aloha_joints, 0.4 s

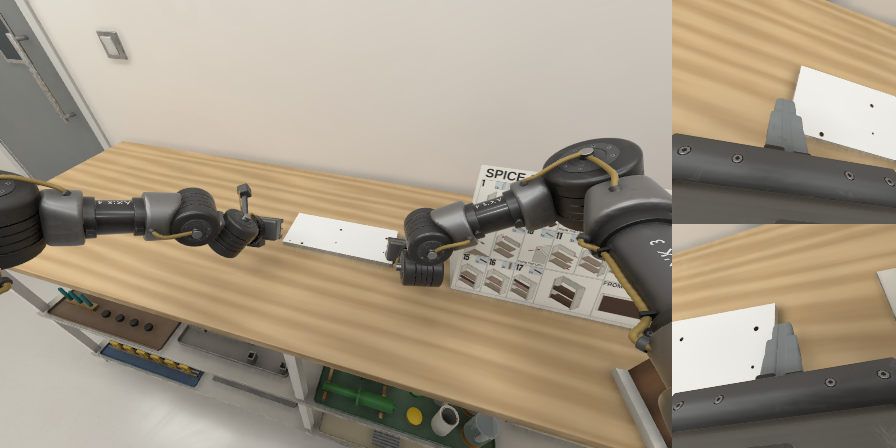R joints 92 23 -125 106 -59 -65 7, 641 -230 48, 83 -16 -53, -23 -97 -7, 0. L joints 91 26 -114 96 -26 -43 -52, 704 120 85, 78 -21 -59, -25 -97 1, 0. Torso joints 744. Base. Head -4 42. Camera 133 -7 587, 74 -6 -67, -8 -100 0
[1.584, 0.450, -1.991, 1.669, -0.462, -0.742, -0.899, 0.00, 1.609, 0.397, -2.179, 1.846, -1.027, -1.134, 0.130, 0.00, 0.744, 0.000, 0.000, 0.000, -0.077, 0.735]

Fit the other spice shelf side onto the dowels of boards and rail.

[1.478, 0.407, -2.059, 1.341, -0.073, -0.366, -1.209, 0.00, 1.607, 0.397, -2.172, 1.847, -1.036, -1.134, 0.133, 0.00, 0.744, 0.000, 0.000, 0.000, -0.076, 0.735]
